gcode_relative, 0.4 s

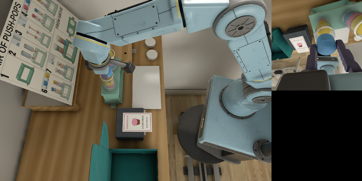R 595 155 242, 0 0 -100, 28 -96 1, 38. Base. Camera 393 413 813, 14 -37 -92, -96 -30 -2

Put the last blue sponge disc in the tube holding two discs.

G91 G1 X1.5 Y-0.5 Z-0.4 A0.0 B0.0 C0.0 S35.9
